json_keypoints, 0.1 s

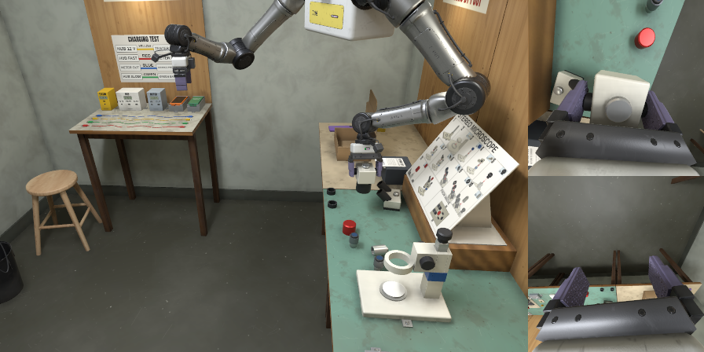R 541 -253 1204, 1 1 -100, -39 -92 -1, 94. L 56 251 943, 15 32 -94, 90 -43 0, 82. Base. Camera 836 1172 1587, -34 -80 -49, -91 41 -3
{"right": {"points": [539.6, -253.9, 1323.9, 563.1, -200.7, 1204.4, 519.1, -305.8, 1203.3]}, "left": {"points": [38.4, 213.2, 1055.5, 102.1, 229.6, 942.9, 10.1, 273.0, 943.2]}, "base": [0.0, 0.0, 0.000]}

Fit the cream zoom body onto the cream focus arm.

{"right": {"points": [539.8, -253.8, 1323.9, 563.3, -200.6, 1204.4, 519.3, -305.8, 1203.4]}, "left": {"points": [66.5, 253.5, 1097.9, 121.7, 282.8, 985.7, 33.3, 307.4, 986.1]}, "base": [0.0, -0.1, 0.000]}
